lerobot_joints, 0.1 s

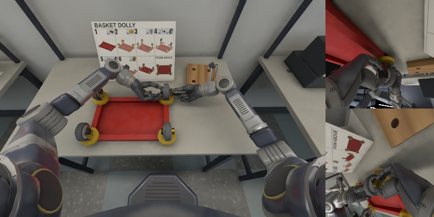R joints 47 43 -70 78 88 -64 84, 535 -50 84, -4 100 -2, 44 0 -90, 19, tips 13 27 124, 24 61 125, 6 61 125, -10 43 56, -22 42 51. L joints 32 62 -80 58 117 -77 117, 533 14 87, 1 -100 0, 37 0 93, 18, tips 15 -30 124, 24 -64 125, 6 -63 125, -10 -43 56, -22 -42 51. Torso joints 551. Base. Head 0 57. Camera 104 0 598, 54 0 -84, 0 -100 0
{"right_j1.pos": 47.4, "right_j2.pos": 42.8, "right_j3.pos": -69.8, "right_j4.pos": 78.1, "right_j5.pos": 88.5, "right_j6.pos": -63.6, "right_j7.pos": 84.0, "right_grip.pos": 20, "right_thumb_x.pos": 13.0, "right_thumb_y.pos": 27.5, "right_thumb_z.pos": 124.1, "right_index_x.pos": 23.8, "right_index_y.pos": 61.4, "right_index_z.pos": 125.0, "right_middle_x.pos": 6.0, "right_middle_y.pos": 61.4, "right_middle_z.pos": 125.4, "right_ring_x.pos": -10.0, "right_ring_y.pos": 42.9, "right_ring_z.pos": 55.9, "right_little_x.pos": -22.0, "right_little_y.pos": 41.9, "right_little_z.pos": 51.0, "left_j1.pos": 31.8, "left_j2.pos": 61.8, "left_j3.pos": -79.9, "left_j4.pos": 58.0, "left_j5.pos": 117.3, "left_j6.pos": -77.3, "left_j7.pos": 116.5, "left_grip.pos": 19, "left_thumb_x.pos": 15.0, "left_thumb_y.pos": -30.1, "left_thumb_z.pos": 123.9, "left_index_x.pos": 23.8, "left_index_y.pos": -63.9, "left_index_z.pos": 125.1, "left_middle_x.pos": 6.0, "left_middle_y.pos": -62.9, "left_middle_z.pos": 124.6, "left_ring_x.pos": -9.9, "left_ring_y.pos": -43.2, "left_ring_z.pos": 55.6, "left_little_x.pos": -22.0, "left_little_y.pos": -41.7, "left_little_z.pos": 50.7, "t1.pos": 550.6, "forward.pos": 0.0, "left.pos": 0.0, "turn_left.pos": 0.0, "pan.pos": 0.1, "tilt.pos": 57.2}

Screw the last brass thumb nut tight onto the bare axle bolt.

{"right_j1.pos": 40.7, "right_j2.pos": 50.5, "right_j3.pos": -68.9, "right_j4.pos": 69.9, "right_j5.pos": 95.5, "right_j6.pos": -73.9, "right_j7.pos": 99.7, "right_grip.pos": 4, "right_thumb_x.pos": 16.6, "right_thumb_y.pos": 45.2, "right_thumb_z.pos": 119.0, "right_index_x.pos": 21.9, "right_index_y.pos": 51.2, "right_index_z.pos": 121.4, "right_middle_x.pos": 5.5, "right_middle_y.pos": 52.4, "right_middle_z.pos": 121.4, "right_ring_x.pos": -10.1, "right_ring_y.pos": 43.2, "right_ring_z.pos": 55.8, "right_little_x.pos": -21.3, "right_little_y.pos": 41.1, "right_little_z.pos": 51.6, "left_j1.pos": 37.0, "left_j2.pos": 59.3, "left_j3.pos": -81.3, "left_j4.pos": 67.1, "left_j5.pos": 110.7, "left_j6.pos": -68.0, "left_j7.pos": 110.1, "left_grip.pos": 4, "left_thumb_x.pos": 16.1, "left_thumb_y.pos": -45.9, "left_thumb_z.pos": 119.0, "left_index_x.pos": 22.7, "left_index_y.pos": -56.9, "left_index_z.pos": 123.1, "left_middle_x.pos": 5.6, "left_middle_y.pos": -56.3, "left_middle_z.pos": 122.1, "left_ring_x.pos": -10.0, "left_ring_y.pos": -43.4, "left_ring_z.pos": 55.5, "left_little_x.pos": -21.4, "left_little_y.pos": -41.7, "left_little_z.pos": 51.3, "t1.pos": 550.8, "forward.pos": 0.0, "left.pos": 0.0, "turn_left.pos": 0.0, "pan.pos": 0.1, "tilt.pos": 57.1}
